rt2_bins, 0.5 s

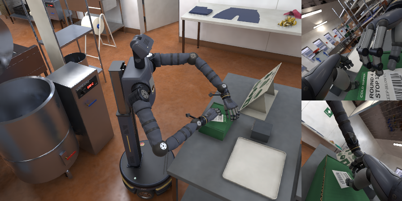R 552 -76 943, 48 50 -72, 49 53 69, 31, tips 15 24 124, 21 69 125, 4 70 125, -12 70 122, -28 72 109. L 657 -88 933, 15 -39 -91, -33 85 -41, 49, tips 15 -16 124, 21 -79 125, 4 -79 125, -12 -80 122, -27 -82 109. Base. Camera 356 -1320 2104, -15 76 -63, 99 13 -8

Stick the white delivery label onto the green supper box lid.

0 120 114 126 128 128 126 174 128 128 128 128 128 128 128 128 128 128 128 128 128 128 128 128 128 133 128 128 128 96 128 128 128 128 128 128 128 128 128 128 128 128 128 128 128 128 128 128
